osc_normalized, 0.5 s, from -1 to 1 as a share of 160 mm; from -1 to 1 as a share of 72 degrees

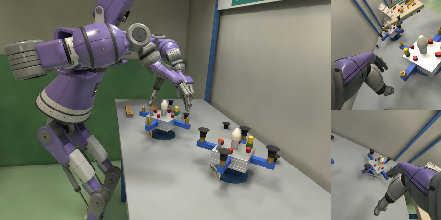R 433 -369 250, 0 0 -100, 100 0 0, 96, tips 15 -12 123, 21 106 124, 4 106 125, -13 107 122. L 457 98 155, 0 0 -100, -74 67 0, 56, tips 15 -11 124, 24 -82 125, 6 -82 125, -10 -40 66. Base. Camera 502 -1101 468, -10 95 -31, 99 13 6

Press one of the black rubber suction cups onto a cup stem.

[0.000, 0.000, 0.000, 0.000, 0.000, 0.000, -1.00, 0.000, 0.000, 0.000, 0.000, 0.000, 0.000, 0.000, 0.000, 0.000, 0.000, 0.000, 0.000, 0.106, 0.590, -0.370, 0.003, 0.003, -0.101, -0.15, 0.000, 0.000, 0.000, 0.000, 0.000, 0.000, 0.000, 0.000, 0.000, 0.000, 0.000, 0.000, 0.000, 0.000, 0.000]
